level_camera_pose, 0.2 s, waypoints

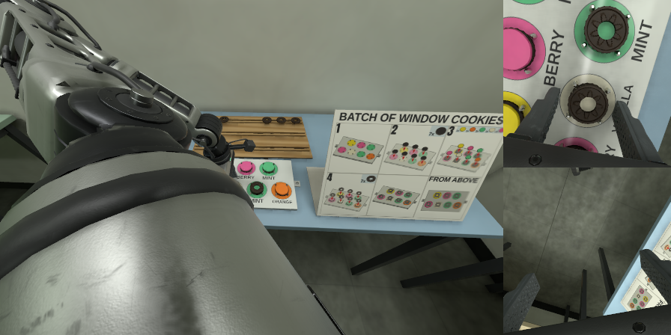R 305 99 -61, 0 100 0, -54 0 84, 110. L -61 460 321, 19 98 -1, -4 0 -100, 58. Base. Head 57 50. Camera 499, 0 77 64, 100 0 0
R576525235500600500446500584110 L485615330519598499496500400058 B500500500 E500500

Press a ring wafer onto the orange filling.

L484610335519598500503500400052
